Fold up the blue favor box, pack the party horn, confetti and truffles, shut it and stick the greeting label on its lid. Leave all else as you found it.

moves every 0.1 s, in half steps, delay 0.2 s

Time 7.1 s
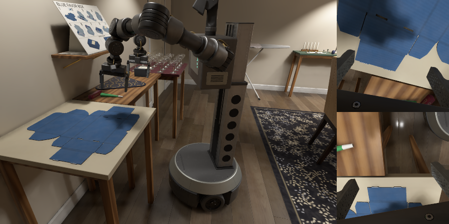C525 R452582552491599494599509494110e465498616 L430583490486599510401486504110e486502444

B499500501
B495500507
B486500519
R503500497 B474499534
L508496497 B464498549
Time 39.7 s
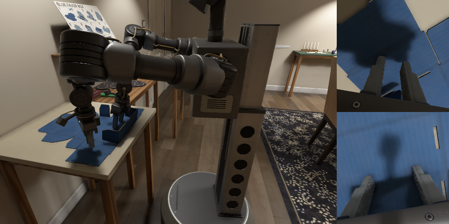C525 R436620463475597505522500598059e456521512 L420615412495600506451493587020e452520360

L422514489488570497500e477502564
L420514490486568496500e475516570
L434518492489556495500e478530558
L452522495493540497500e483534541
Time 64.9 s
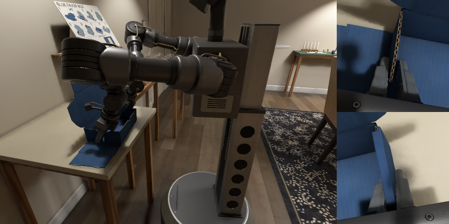C525 R433618480451587508517500599010e455518519 L425618426455589509520500598014e447525368

R491532501504506517500
R491530501504506517510
R489522500504504517500 L499498497502498501500
R485510500503500519514 L500494494502496501503
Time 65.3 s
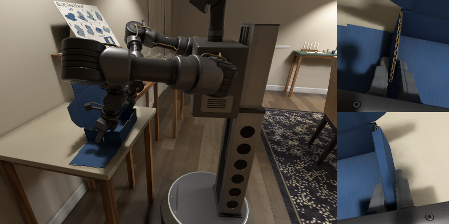C525 R433618480451587508517500599010e455518519 L425618426455589509520500598014e447525368

R482500501503500519500 L502488490501494503500
R484492502504498517500e505490474 L505480489499494502505
R493488501 L520456489499496497500
R504486500503500508488 L534430486498498490494
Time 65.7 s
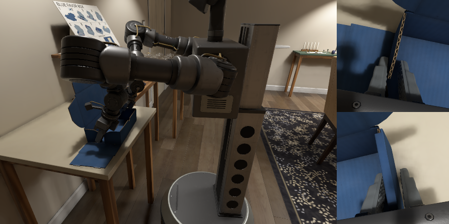C525 R432616480448585507515501599024e456518519 L425616424454588508517500599019e448523367

R511488500 L533428468497500481500
R506494500500500504477 L518446447496500474481
R500500500 L497478420494500467500e545484419
L481504405493500465500e539506423
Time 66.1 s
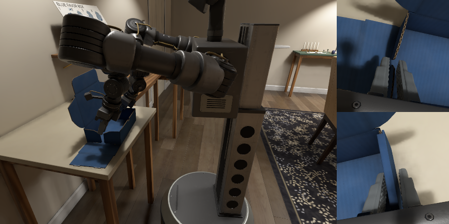C525 R433614480445583508515500599013e457515516 L431604420461592506516500599006e452513364

L475530400492500466500e527522442
L474548402490498472500
L472562406490498476500
L472564412490500478500
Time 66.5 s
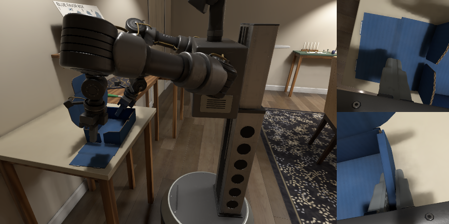C525 R433614480445583508514500599009e457514516 L428605402483599502516501599000e460513349

R500508500 L477560425493500482500
R500512500500500500500 L485548448495500487500
L493536475
L497528492
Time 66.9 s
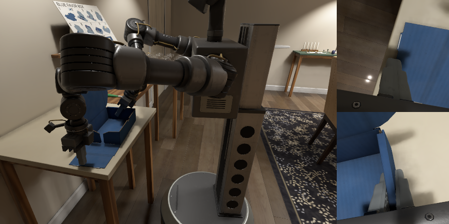C525 R433614480444583508515500599009e457515516 L423617385498600497516504599000e459521346

L498518499
hold
L497508501498500499500
hold
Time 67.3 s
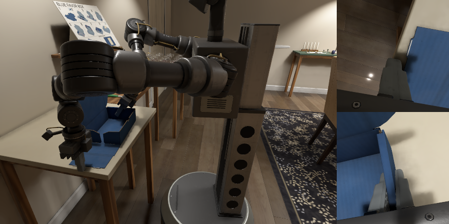C525 R433614480444583508515500599009e457515516 L423621383499600496516504599000e459524345

hold
L498508506
L500508511500498500500
L500508515
